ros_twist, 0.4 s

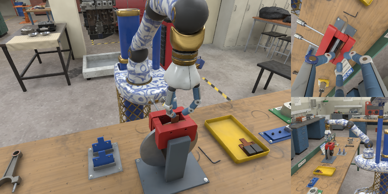R 612 -22 299, 0 0 -100, 100 0 0, 26, tips 0 -22 146, 18 10 146, -18 11 147. Base. Camera 956 -216 608, -79 23 -56, 28 96 -1

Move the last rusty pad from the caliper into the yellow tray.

twist: {linear: {x: 0.001, y: -0.006, z: -0.071}, angular: {x: 0.01, y: 0.01, z: -0.02}}
gripper: {position: 0.010}
thumb: {thumb_x: 0.000, thumb_y: 0.016, thumb_z: 0.000}
index: {index_x: -0.012, index_y: -0.006, index_z: 0.000}
middle: {middle_x: 0.015, middle_y: -0.009, middle_z: -0.002}
cmd_vel: {linear: {x: 0.000, y: 0.000}, angular: {z: 0.000}}
